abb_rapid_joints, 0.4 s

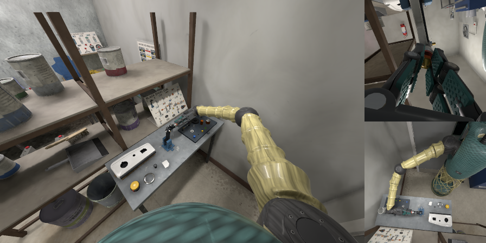R joints 77 38 71 54 3 -100 -90, 799 -223 159, -46 89 0, -78 -41 48, 14. Torso joints 763. Base. Head -19 42. Camera 130 -28 802, 70 -24 -67, -32 -95 0
MoveAbsJ [76.8,37.8,70.5,54.4,2.7,-99.6,-90.4], vmax, fine, tool0;
g_MoveTo 13.8;
Set_torso [762.5];
Set_base [0.0,0.0,0.0];
Set_head [-18.9,41.9];

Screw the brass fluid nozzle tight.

MoveAbsJ [81.8,35.6,58.4,54.2,10.5,-100.5,-45.7], vmax, fine, tool0;
g_MoveTo 0.0;
